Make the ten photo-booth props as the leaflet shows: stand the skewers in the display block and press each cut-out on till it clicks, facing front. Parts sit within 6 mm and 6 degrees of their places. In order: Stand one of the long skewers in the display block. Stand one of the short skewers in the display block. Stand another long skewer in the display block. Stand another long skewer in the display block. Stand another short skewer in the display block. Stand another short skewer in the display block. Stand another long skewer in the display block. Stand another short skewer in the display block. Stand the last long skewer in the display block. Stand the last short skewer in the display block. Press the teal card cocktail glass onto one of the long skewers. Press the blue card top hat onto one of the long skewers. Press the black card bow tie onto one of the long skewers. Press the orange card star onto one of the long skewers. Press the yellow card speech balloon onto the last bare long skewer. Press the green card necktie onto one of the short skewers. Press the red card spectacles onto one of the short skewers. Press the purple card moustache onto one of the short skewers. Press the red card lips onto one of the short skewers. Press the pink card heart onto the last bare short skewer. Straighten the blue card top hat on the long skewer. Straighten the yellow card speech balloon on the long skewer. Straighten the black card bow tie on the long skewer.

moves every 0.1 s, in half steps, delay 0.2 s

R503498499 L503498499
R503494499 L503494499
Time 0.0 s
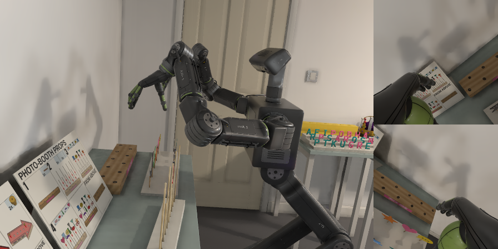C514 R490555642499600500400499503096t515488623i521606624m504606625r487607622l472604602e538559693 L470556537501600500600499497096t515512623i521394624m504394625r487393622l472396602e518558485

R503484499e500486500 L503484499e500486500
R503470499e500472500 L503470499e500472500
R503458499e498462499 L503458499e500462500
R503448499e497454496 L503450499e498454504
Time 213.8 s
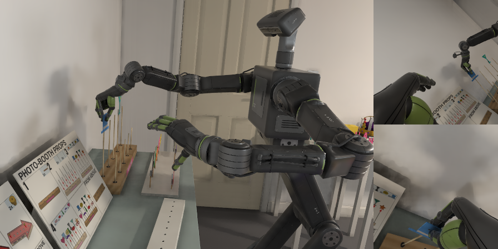C514 R424575565496600497402496518000t515539624i524550626m506552625r490543556l478542551e508543613 L492563453443562554545579458096t515512623i521394624m504394625r487393622l472396602e601554433

Rt500498500i500502500m500502500
Rt500496500i500503501m500504500
Rt500491500i500512500m500511500r500499502l500499501
Ri500514501m500509500r500500504l501498505
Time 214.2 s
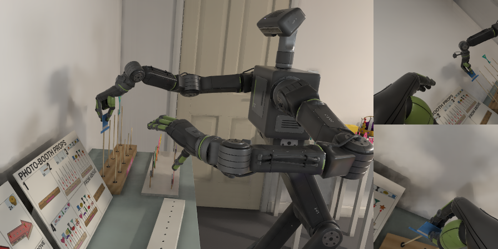C514 R425575565496600497402496518000t515537624i525552626m506553626r490543556l478542551e508543613 L492563454443562554545579458096t515512623i521394624m504394625r487393622l472396602e601554433

Rt500496500r500499504l500499503
Ri499503499r500497504l501498504
Rr500498504l501498503
Ri499497499r500499505
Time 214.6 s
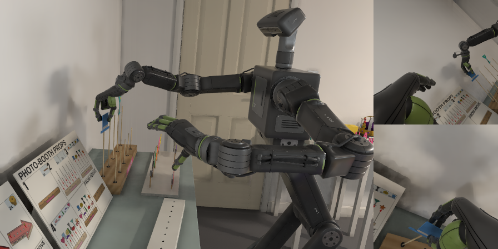C514 R424575565496600497402497518020t515530624i525566627m506563625r490542560l478540554e508543613 L492563454443562554545579458096t515512623i521394624m504394625r487393622l472396602e601554433

R503488504l500500502
R503472504r500500502
R504452502r500500501l500500501
R506438501l500500502
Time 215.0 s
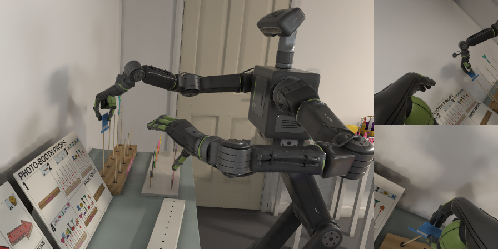C514 R424574565496600497402497518017t515531624i523563626m506563625r490540565l479539558e508543613 L492563454443562554545579458096t515512623i521394624m504394625r487393622l472396602e601554433

R515444501500498500500
R533468502500496500500
R554496502500496500500
R572520502502494501500
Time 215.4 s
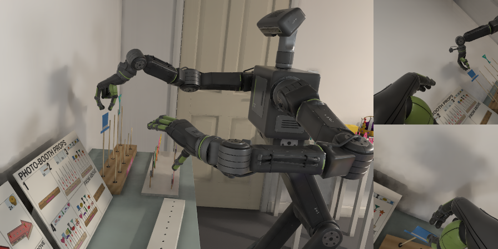C514 R426564565496600497402496518017t515530624i523562626m506563625r490540566l478539560e507538613 L492563453443562554545579458096t515512623i521394624m504394625r487393622l472396602e601554433

R583536502502492501500e507546554
R590546501503492499500e511546551
R592552502503492499500
R591558499501490498500
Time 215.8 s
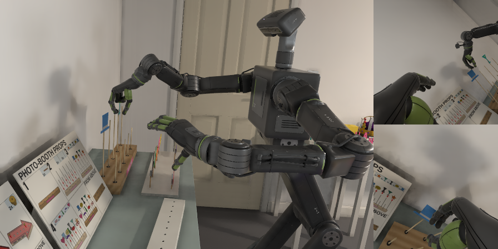C514 R442568565494600498401495512017t515531624i523562626m506563625r490540566l478539560e508545624 L492563454443562554545579458096t515512623i521394624m504394625r487393622l472396602e601554433

R589562500501490498500
R586564501503492499500
R579566501502492501500
R568564500502492501500e521538520
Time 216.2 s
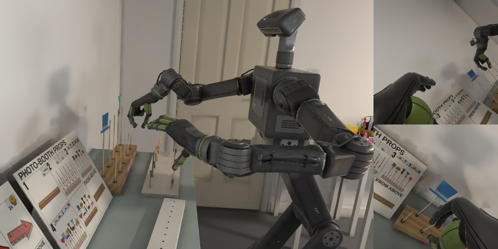C514 R459579565494600499400494506017t515531624i523562626m506563625r490540566l478539560e512557633 L492563453443562554545579458096t515512623i521394624m504394625r487393622l472396602e601554433

R550554500501494498500e517528516
R530540500501496498500
R515526501
R507510504500498500500
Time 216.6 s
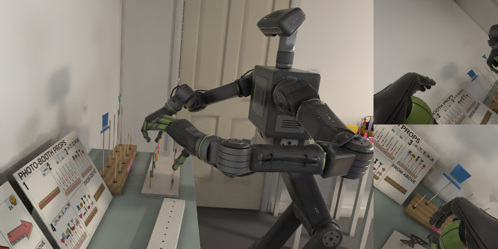C514 R473593564494600500400494501017t515531624i523562626m506563625r490540566l478539560e517566638 L492563454443562554545579458096t515512623i521394624m504394625r487393622l472396602e601554433

hold
hold
R502498501
R502504501
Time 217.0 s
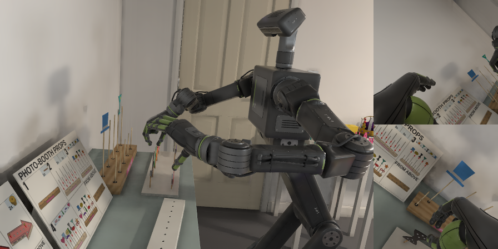C514 R475596565494600500400494499017t515531624i523562626m506563625r490540566l478539560e518568639 L492563454443562554545579458096t515512623i521394624m504394625r487393622l472396602e601554433

R503516499
R503530499
R502540501500498500500
R502544501
R503542504
